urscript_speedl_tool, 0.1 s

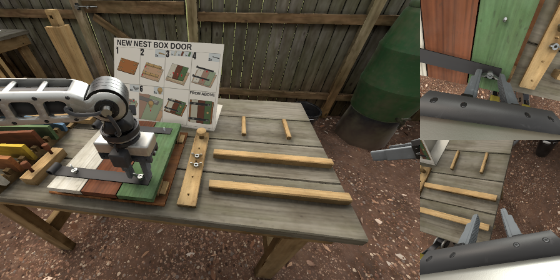R 376 274 265, -20 79 59, 95 1 31, 44. L -177 363 279, -2 100 1, 100 2 -10, 34. Base. Head 12 42. Camera 435, 0 67 74, 100 0 0

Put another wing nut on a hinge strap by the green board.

speedl(in_tool([0.000, 0.000, 0.000, 0.00, 0.00, 0.00]), a=5) # right
rq_move(152) # right
speedl(in_tool([0.000, 0.000, 0.000, 0.03, 0.01, 0.35]), a=5) # left
rq_move(255) # left
set_base([0.000, 0.000, 0.00])
set_head([0.00, 0.00])
